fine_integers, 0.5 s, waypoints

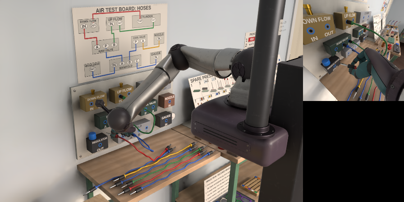R 547 158 1033, 57 7 -82, 28 -95 12, 3, tips 15 34 124, 16 58 125, 6 45 63, -10 43 56, -22 42 51. Base. Camera -405 790 1604, 71 -61 -35, -66 -75 0
54699,15754,103312,29337,4734,9328,255,1511,3408,12396,1579,5809,12514,638,4517,6261,-974,4313,5570,-2223,4156,5055,0,0,0

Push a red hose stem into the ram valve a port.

58488,13453,105119,29029,683,7591,49,1807,5315,11696,1906,3943,11736,634,4519,6254,-982,4328,5557,-2196,4157,5047,22,0,-2
